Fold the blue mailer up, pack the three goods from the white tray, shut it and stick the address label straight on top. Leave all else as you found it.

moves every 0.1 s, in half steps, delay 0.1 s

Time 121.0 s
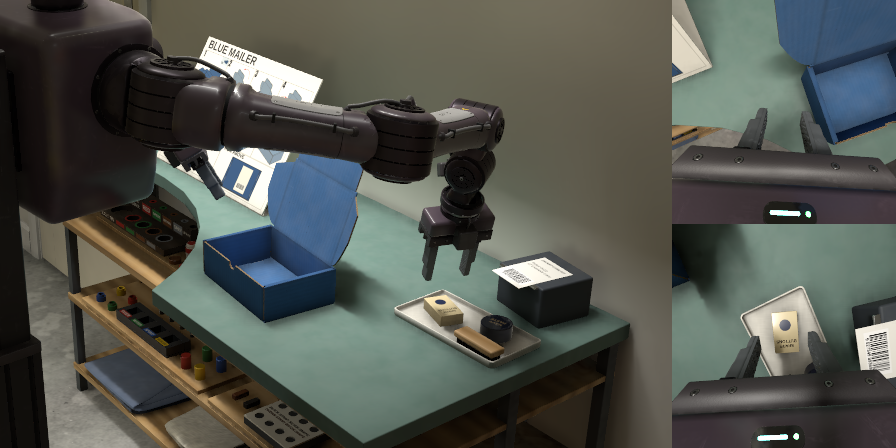C522 R546701676491597524594501533058e517613596 L447688737549587509518500402040e344606755

R495554497500502498500
R497548497
R498536499
R500524498
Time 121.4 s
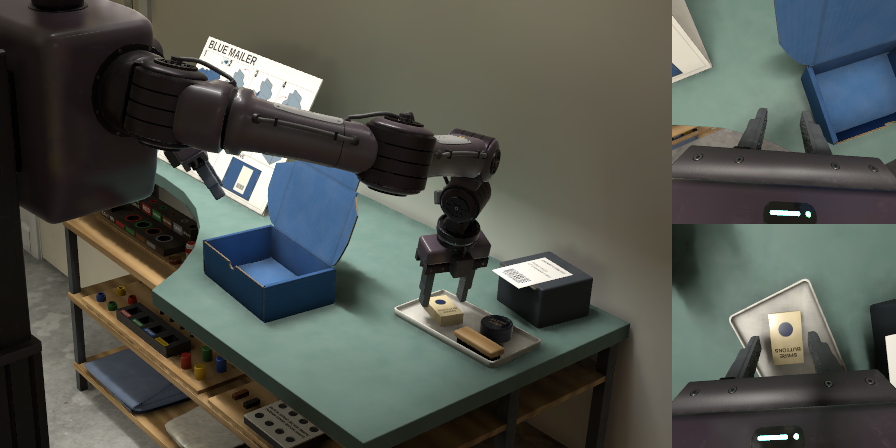C522 R546713675492597524595500532058e516618598 L447688737549587509518500402040e344606754

R498512499
hold
hold
R498496499502500500495
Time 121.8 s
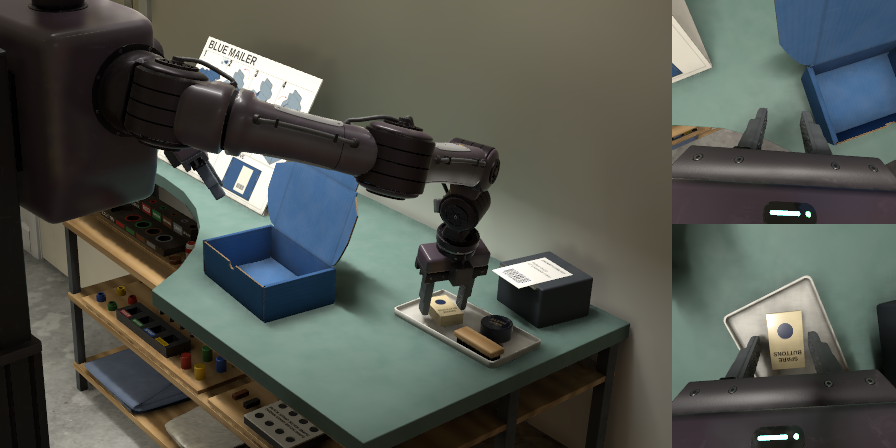C522 R546714675492597524595500532058e516619598 L447688737549587509518500402040e344606754

hold
hold
hold
R498500499500500500495
